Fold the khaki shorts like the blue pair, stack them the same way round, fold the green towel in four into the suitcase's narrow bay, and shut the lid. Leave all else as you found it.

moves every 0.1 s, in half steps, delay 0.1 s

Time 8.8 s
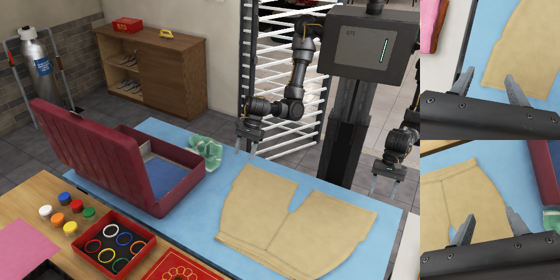C535 R534720525474589462418500558055e594702590 L658734480482592465416504554055e717713552

R601510477492492499495e554520521 L515480501490506503495
R602510480492492499500e546520526 L513482500490508503500
R602510480492490499496e536520536 L513480500491508501496
R595510482494490500500e521520539 L510482501491506501500
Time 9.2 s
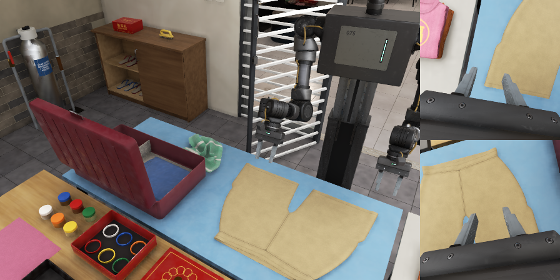C535 R555722521476587456415503552045e603707596 L661730480478589460419506558046e719714555

R583510486494492500500e510516533 L510484501491504501500
R565508490496494501500e504512525 L506488500494504500500
R547506493496496499500e501508517 L504492499496504501500
R525504494e501504509 L503496499
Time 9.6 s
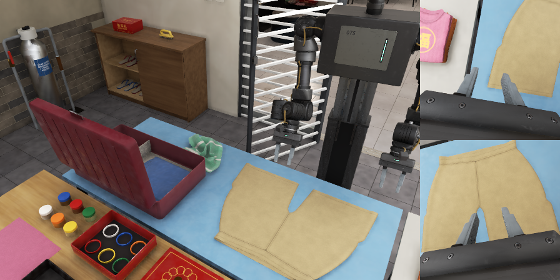C535 R571723518478585452412504548046e604709601 L663727480476587457421509560046e721714557

Re501500503 L502498501500500500497
R500500500500498500500 L500500500500500500497
hold
hold
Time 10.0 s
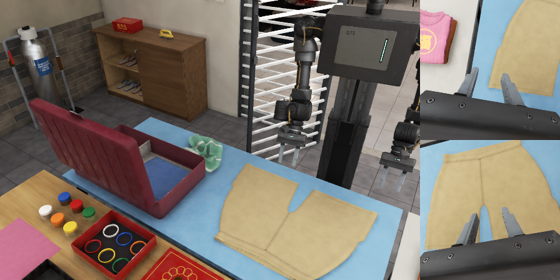C535 R573724518479585451412505547046e605709602 L663727480476587456421509561043e720715557

hold
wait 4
R497500501
hold
hold
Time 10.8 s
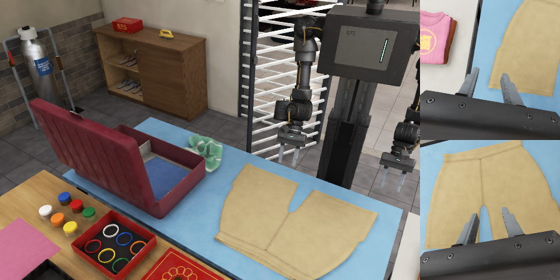C535 R572724518479585451412505547046e605709602 L663727480476587456421509561043e721715557

hold
B500500499
B501500494
B502500485
B504500474
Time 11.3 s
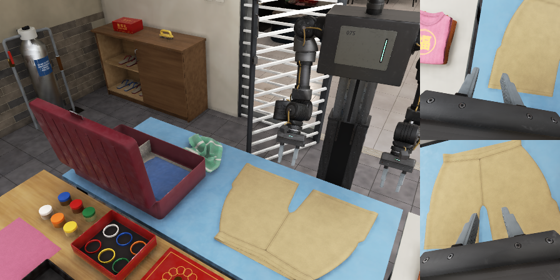C535 R571724519478585451412505548046e604709603 L661727480475586456422509562043e719715556

R497500501 B505500465
L496500501 B507500458
R498500501 B508500450
B509500443
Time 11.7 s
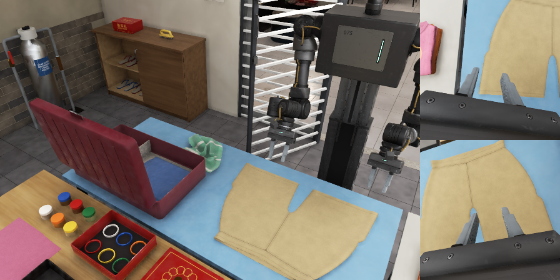C535 R557724530472585455419505559046e601709609 L642727480470587460430509571043e710715549

B510499436
B510499431
R498500502 L498500502 B511499426
B512499422
